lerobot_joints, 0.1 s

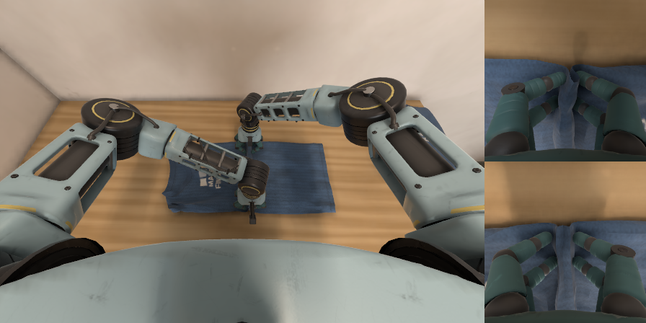R joints 83 4 -122 61 -80 58 -33, 510 -26 16, 0 0 -100, 0 -100 0, 25, tips 19 -24 129, 19 17 127, -19 17 127, -19 -17 128. L joints 75 8 -116 105 67 -69 15, 286 -27 15, 0 0 -100, 0 100 0, 8, tips 18 18 127, 19 -6 123, -19 -12 125, -19 12 125. Torso joints 755. Base. Head 0 62. Camera 118 0 636, 47 0 -88, 0 -100 0
{"right_j1.pos": 82.7, "right_j2.pos": 3.7, "right_j3.pos": -121.7, "right_j4.pos": 61.0, "right_j5.pos": -80.3, "right_j6.pos": 58.3, "right_j7.pos": -33.4, "right_grip.pos": 22, "right_thumb_x.pos": 18.6, "right_thumb_y.pos": -23.8, "right_thumb_z.pos": 128.9, "right_index_x.pos": 18.6, "right_index_y.pos": 16.9, "right_index_z.pos": 127.4, "right_middle_x.pos": -18.6, "right_middle_y.pos": 17.0, "right_middle_z.pos": 127.5, "right_ring_x.pos": -18.6, "right_ring_y.pos": -16.9, "right_ring_z.pos": 127.7, "left_j1.pos": 74.7, "left_j2.pos": 7.7, "left_j3.pos": -115.7, "left_j4.pos": 105.1, "left_j5.pos": 66.5, "left_j6.pos": -68.7, "left_j7.pos": 15.5, "left_grip.pos": 7, "left_thumb_x.pos": 18.4, "left_thumb_y.pos": 18.2, "left_thumb_z.pos": 127.2, "left_index_x.pos": 18.6, "left_index_y.pos": -6.4, "left_index_z.pos": 123.0, "left_middle_x.pos": -18.6, "left_middle_y.pos": -12.2, "left_middle_z.pos": 125.5, "left_ring_x.pos": -18.6, "left_ring_y.pos": 11.6, "left_ring_z.pos": 125.3, "t1.pos": 754.8, "forward.pos": 0.0, "left.pos": 0.0, "turn_left.pos": 0.0, "pan.pos": 0.0, "tilt.pos": 62.0}

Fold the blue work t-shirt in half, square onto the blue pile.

{"right_j1.pos": 82.4, "right_j2.pos": 3.5, "right_j3.pos": -121.7, "right_j4.pos": 60.5, "right_j5.pos": -80.2, "right_j6.pos": 58.4, "right_j7.pos": -33.7, "right_grip.pos": 54, "right_thumb_x.pos": 18.6, "right_thumb_y.pos": -39.8, "right_thumb_z.pos": 131.0, "right_index_x.pos": 18.6, "right_index_y.pos": 39.9, "right_index_z.pos": 131.0, "right_middle_x.pos": -18.6, "right_middle_y.pos": 40.0, "right_middle_z.pos": 131.1, "right_ring_x.pos": -18.6, "right_ring_y.pos": -40.0, "right_ring_z.pos": 131.3, "left_j1.pos": 74.7, "left_j2.pos": 7.7, "left_j3.pos": -115.7, "left_j4.pos": 105.0, "left_j5.pos": 66.6, "left_j6.pos": -68.6, "left_j7.pos": 15.3, "left_grip.pos": 52, "left_thumb_x.pos": 18.4, "left_thumb_y.pos": 38.0, "left_thumb_z.pos": 131.2, "left_index_x.pos": 18.6, "left_index_y.pos": -37.9, "left_index_z.pos": 130.9, "left_middle_x.pos": -18.6, "left_middle_y.pos": -40.4, "left_middle_z.pos": 131.3, "left_ring_x.pos": -18.6, "left_ring_y.pos": 40.8, "left_ring_z.pos": 131.1, "t1.pos": 754.7, "forward.pos": 0.1, "left.pos": 0.0, "turn_left.pos": 0.0, "pan.pos": -0.1, "tilt.pos": 61.9}
